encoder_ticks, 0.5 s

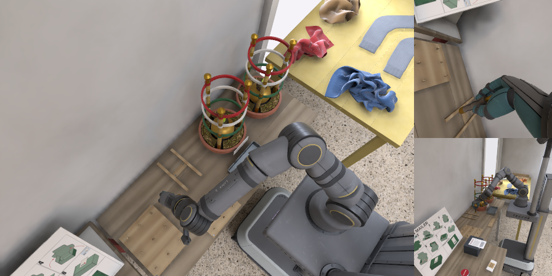R joints -3 45 60 99 -91 65 75, 457 303 197, 11 -30 -95, 95 31 1, 8, tips 13 28 105, 20 50 106, 6 48 106. Torso joints 548. Base. Camera 255 350 1106, 27 -28 -92, -75 -66 -2
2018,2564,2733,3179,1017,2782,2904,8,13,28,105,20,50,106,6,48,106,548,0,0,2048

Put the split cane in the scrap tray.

2030,2501,2657,3367,1052,2929,3077,0,13,35,103,19,47,104,6,44,104,547,0,0,2048
